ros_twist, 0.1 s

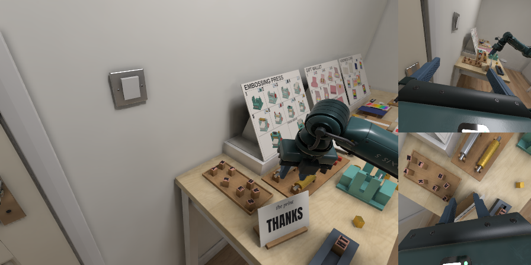R 474 -321 162, 31 -10 -94, -29 -96 1, 40. L 346 310 304, 65 -75 -9, -76 -65 -2, 110. Base. Camera 119 -13 517, 86 -13 -49, -15 -99 0

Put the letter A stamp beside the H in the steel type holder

right_twist: {linear: {x: 0.143, y: 0.115, z: -0.047}, angular: {x: 0.01, y: 0.14, z: 0.69}}
right_gripper: {position: 0.040}
left_twist: {linear: {x: 0.000, y: 0.000, z: 0.000}, angular: {x: 0.00, y: 0.00, z: 0.00}}
left_gripper: {position: 0.110}
cmd_vel: {linear: {x: 0.000, y: 0.000}, angular: {z: 0.00}}
